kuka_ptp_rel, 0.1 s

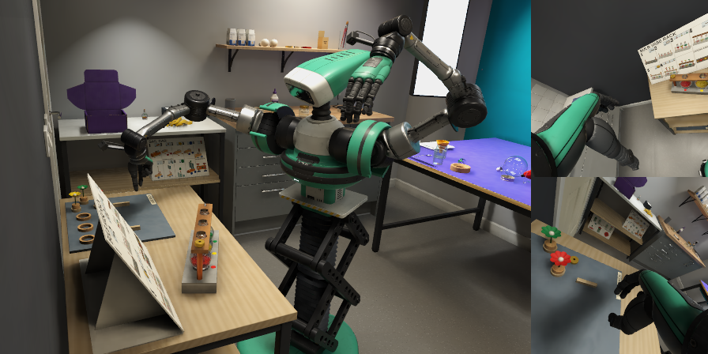R joints 124 58 -132 81 -92 108 -33, 459 -485 112, -2 1 -100, -67 -74 1, 36, tips 15 21 124, 23 72 125, 7 72 125, -10 40 66, -22 39 60. L joints 19 125 34 101 122 -88 28, 370 304 485, 0 0 -100, -100 0 0, 96, tips 15 12 123, 21 -106 124, 4 -106 125, -13 -107 122, -28 -104 102. Torso joints 255. Base. Camera 1289 770 656, -74 -59 -32, -64 77 5

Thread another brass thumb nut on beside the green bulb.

R: PTP_REL {A1 0.10, A2 0.82, A3 -0.40, A4 -0.22, A5 -2.35, A6 -2.15, A7 -4.69}
